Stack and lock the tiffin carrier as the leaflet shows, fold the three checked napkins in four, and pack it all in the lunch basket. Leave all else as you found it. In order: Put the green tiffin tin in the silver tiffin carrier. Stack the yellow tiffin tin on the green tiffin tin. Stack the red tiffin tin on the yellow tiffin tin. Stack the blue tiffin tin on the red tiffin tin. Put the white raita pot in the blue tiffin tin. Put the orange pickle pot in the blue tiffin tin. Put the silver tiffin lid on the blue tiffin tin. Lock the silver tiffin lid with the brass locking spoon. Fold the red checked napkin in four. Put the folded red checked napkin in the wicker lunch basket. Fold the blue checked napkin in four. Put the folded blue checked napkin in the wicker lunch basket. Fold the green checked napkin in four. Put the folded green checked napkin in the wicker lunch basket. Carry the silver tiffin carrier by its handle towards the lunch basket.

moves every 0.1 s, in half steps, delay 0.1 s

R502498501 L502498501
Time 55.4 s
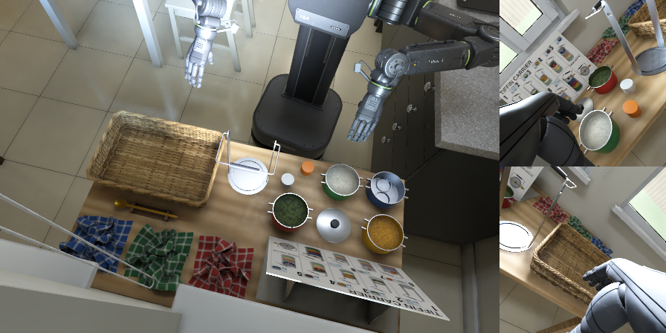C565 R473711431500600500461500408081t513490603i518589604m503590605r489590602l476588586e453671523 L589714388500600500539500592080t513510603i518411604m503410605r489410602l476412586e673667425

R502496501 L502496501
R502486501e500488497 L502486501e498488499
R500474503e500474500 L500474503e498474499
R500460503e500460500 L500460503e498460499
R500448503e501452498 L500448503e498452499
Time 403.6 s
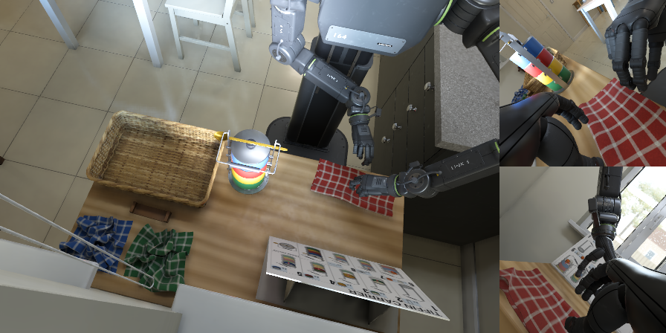C565 R604749374504581442504441419029t513518605i520561605m506560605r492534555l482533550e539711459 L599746346498600501593503464046t513490604i520432605m505432605r492466556l482467550e662644347

R499520502e500534503
hold
L499500502
hold
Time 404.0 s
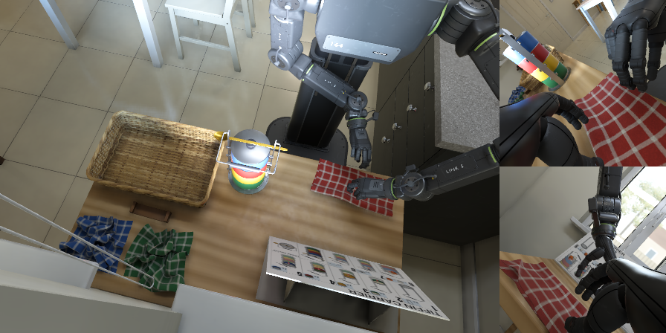C565 R604753374504581442504442419029t513518605i520561605m506560605r492534555l482533550e539716459 L599750346498600501593503464046t513490604i520432605m505432605r492466556l482467550e662647347

hold
hold
R500506503497500500500t500498500i500501500m500502500
R500514503t500497500i500502500m500503500
R502526501493500499500t500496500i500503500m500504500
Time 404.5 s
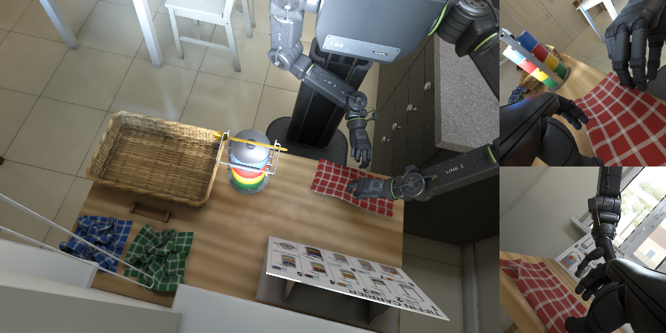C565 R604753374504581441504441419030t513518605i520561605m506561605r492534555l482533550e539716459 L599750346498600501593503464046t513490604i520432605m505432605r492466556l482467550e662647347

R500534500492500501500t500498500m500502500
R500538500489500501500t500496500i500504500m500503500
R502540501490500499500t500498500i500502500
R502540501490500499500t500496500i500504500m500504500
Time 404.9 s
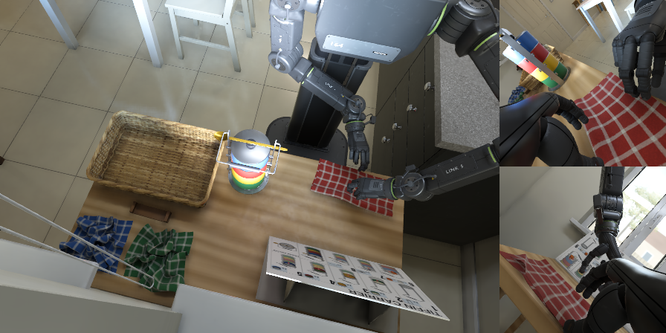C565 R605758374503578438505437422037t512514605i520564605m506564605r492534555l482533550e539716456 L599750346498600501593503464046t513490604i520432605m505432605r492466556l482467550e662647347

R500538503490500499500t500497500
R500532503
R500524503
R499518502i500501500
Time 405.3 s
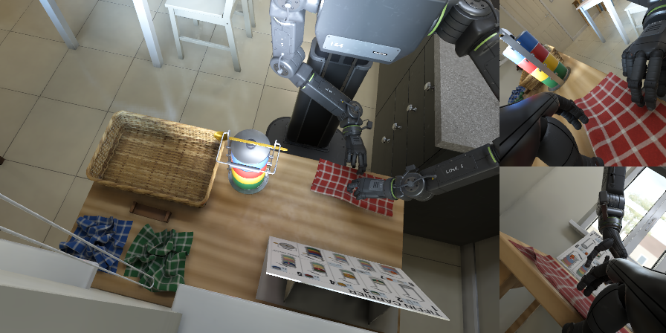C565 R605765374504574433504433426045t512511605i520568605m506568605r492534555l482533550e540717451 L599750346498600501593503464046t513490604i520432605m505432605r492466556l482467550e662647347

R499514502
R499512502
R499510502
hold
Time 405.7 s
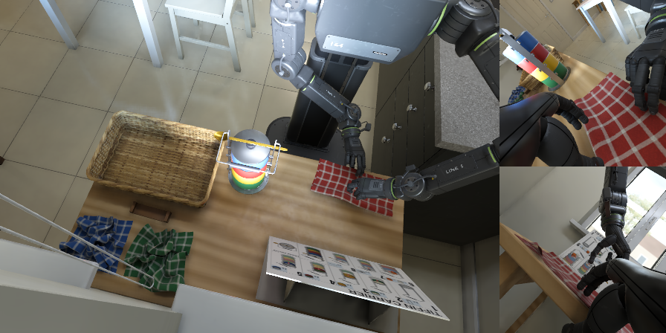C565 R605768374504574433504433426045t512510605i520569605m506568605r492534555l482533550e541717450 L599750346498600501593503464046t513490604i520432605m505432605r492466556l482467550e662647347

hold
hold
R500500506t500501500
R502498507t500503500i500497500m500497500
R502498507t501504500i500498500m499498500l500500499
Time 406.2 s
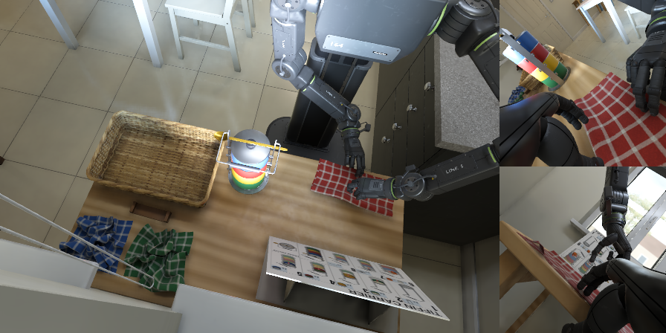C565 R605769374504574433504433426046t512510605i520569605m506568605r492534555l482533550e542717450 L599750346498600501593503464046t513490604i520432605m505432605r492466556l482467550e662647347

R504496508t501507499i500496499m499496499r500500498l500500498
R504496508t500502500i500496500m500496500r500500501l500499500
R504496508t500503500i500498500m500498500r500500501l501500500
R502496507t499500500i500499500l500500501
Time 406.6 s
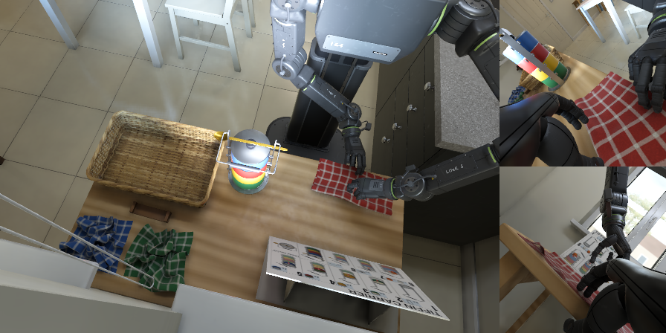C565 R606768375504574433504433426037t513516604i520566605m505565605r492534554l482533549e542717450 L599750346498600501593503464046t513490604i520432605m505432605r492466556l482467550e662647347

R502496507t500503500i500495500m500495500
R504494508
R502494510t500504500i500495500m500495500
R502496510i500495500m500496500
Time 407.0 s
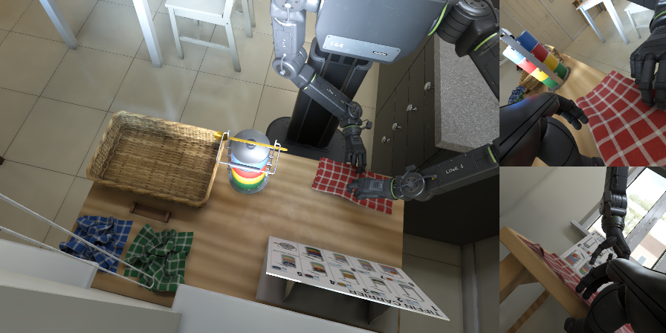C565 R606768376504574433504433426032t513518604i520562605m505562605r492534556l482533550e542717451 L599750346498600501593503464046t513490604i520432605m505432605r492466556l482467550e662647347

R502496510t500503500i500498500r500500499l500500499
R502496507t500501500i500498500m500498500r500499500l501500500
R502496507r500499500
Rt500505499i499496499m500497499r500500499l500500499
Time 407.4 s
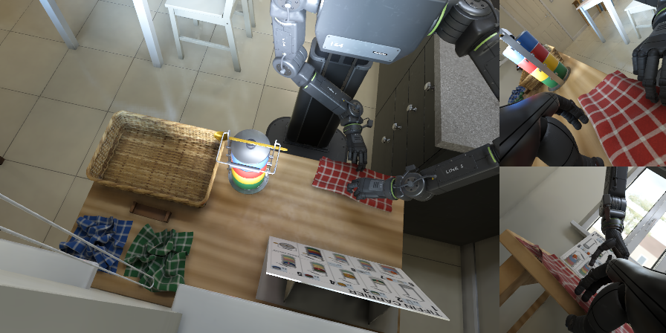C565 R607767377504574433504433426025t513521604i520559605m505559605r492534555l482533550e542717452 L599750346498600501593503464046t513490604i520432605m505432605r492466556l482467550e662647347

R500498503t499500500i500499500m500499500r500501500l499500500
Rt500504499i500498499m500498499r500501499l500500499
Rt500500501i500499500m500499500r500500501l500500501
Rt500502500l501500500
Rt501505499i500498500m500497499r500500499l500500499
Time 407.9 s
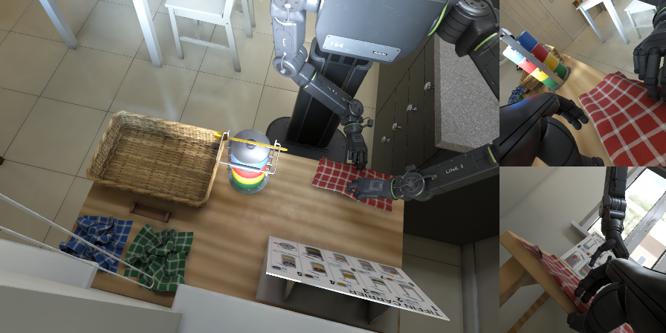C565 R607767378504574433504433426020t513524604i520556605m505556605r492534555l482533550e542717452 L599750346498600501593503464046t513490604i520432605m505432605r492466556l482467550e662647347

Rt500499500i500500501m500499500r499500500l501500500
Rt500500501i500499501m500498501r500500501l500500501
R499498502t499500500i499500500m500500501r500500501l500500501 L498504506
R500496500t500507499i500497499m500497499r500500498l500500498 L495512509
R500496497t500501500i500498500m500498500r500500499l501500500 L493520515
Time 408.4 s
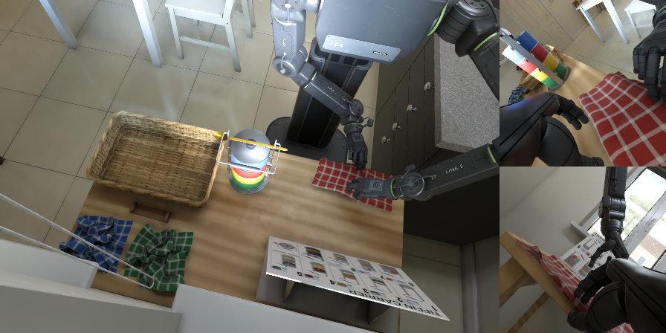C565 R607767378504574433504433426017t513526604i519555605m505555606r492534556l482533550e542717452 L599750347498600501593503464046t513490604i520432605m505432605r492466556l482467550e662647347

R500494497t501503499i500497499m500497499l501500500 L490528518
R500494497t501506498i500495499m500496499r500501498l500501498 L489532522
R498494499r500500497l500500498 L489532522
R498496499l500500498 L490528518
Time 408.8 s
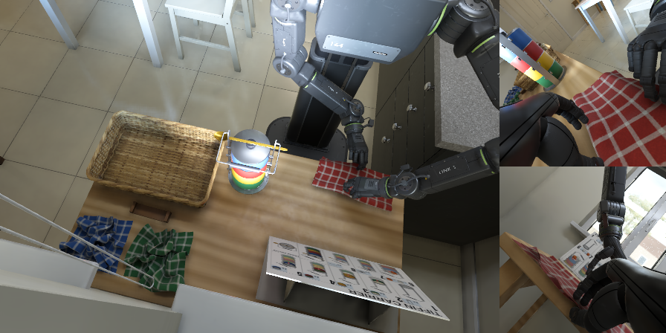C565 R607766377504574433504433426007t513531603i520551604m505551604r492534553l482533548e542717452 L598756349498600501593503464046t513490604i520432605m505432605r492466556l482467550e661651347

R498496499r500500498l500500498 L494526513
R500496497m500499500r500500498 L496522507
R500496497t500501500i500499500m500498500r500500498l501501498 L499520504
Rt500502500r500500498l501501498 L499518502
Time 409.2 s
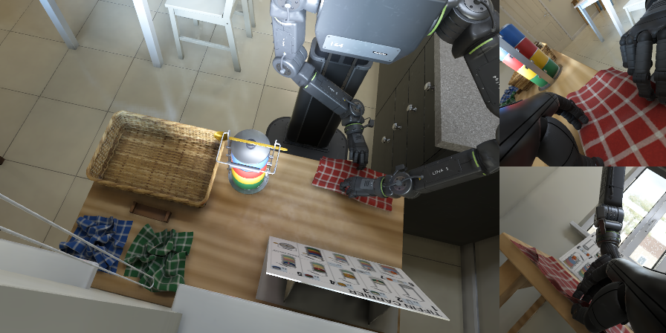C565 R607765376504574433504433426003t514534602i520549604m505550604r492534551l482533546e542717452 L597760351498600501593503464046t513490604i520432605m505432605r492466556l482467550e659656348

Ri500499500r500500498 L499518504
R499498502t500502500i500498500r500501498l500500498 L497514503
Rm500498500 L499510502
Rt500502499m500498499l500501499 L499506502
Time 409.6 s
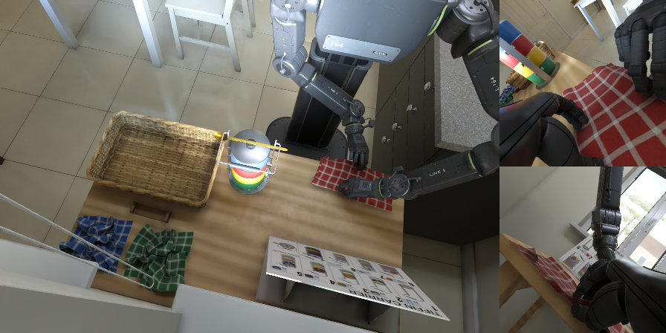C565 R607765376504574433504433426001t514535602i520549605m505549604r492534548l482534544e542717452 L597763351498600501593503464046t513490604i520432605m505432605r492466556l482467550e659659348

Rt500503499i499497499r500501499
Rm500498499l500501500
hold
Rr499501499
hold
Lt500498500i500502500m500502500
Lt500494500
Lt500490499i500504499m500504499r500500498l500500498
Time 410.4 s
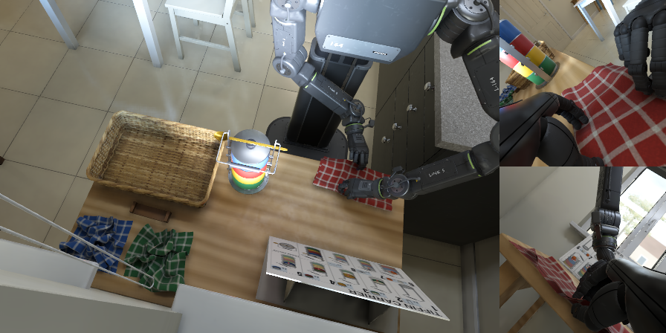C565 R607765376504574433504433426000t513535602i519548605m505548604r491536547l482535543e542717452 L597763351498600501593503464045t513490604i520433605m505432605r492466556l482467550e659659348

Lt500487499i500505499m500505499
Lt500490499i500504500r500500497l501500498
Lt501492499i500504500m500504500l501499498
Lt500497500r500500498
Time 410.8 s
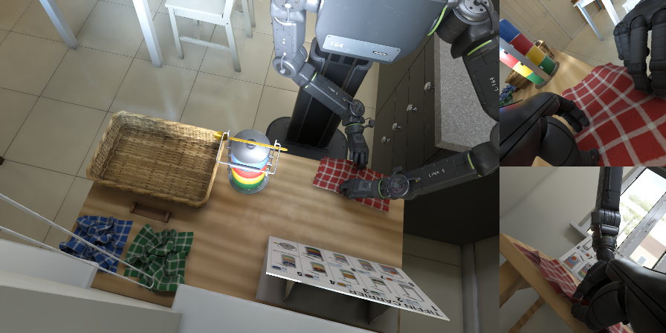C565 R607765376504574433504433426000t514535602i519548604m505548604r491536547l482535543e542717452 L597764351498600501593502464029t513479603i520438605m505437604r492466553l482467548e659659348

Lt500497500i500503500m500503500r500500498l500500498
Lt500500501r500500498l500500498
Lt500496500i500503500m500503500r500500498
Lt500498500
Lt500494499i500504500m500504500r500499498l500499499
hold
